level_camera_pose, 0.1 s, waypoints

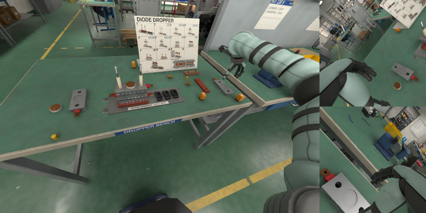R 426 306 513, 0 100 0, 95 0 31, 75, tips 13 -5 104, 20 83 105, 5 83 106. L -372 98 164, 1 100 1, 13 1 -99, 54, tips 13 -6 104, 20 -72 105, 5 -72 105. Base. Camera 397, 7 76 65, 100 -9 0
R607576378500600500595500531075t500500500i500500500m500500500 L407524291501600501513501401054t500500500i500500500m500500500 B500500500

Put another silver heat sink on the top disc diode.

R608583380500600499597500526075 L393520281500600501512501401053
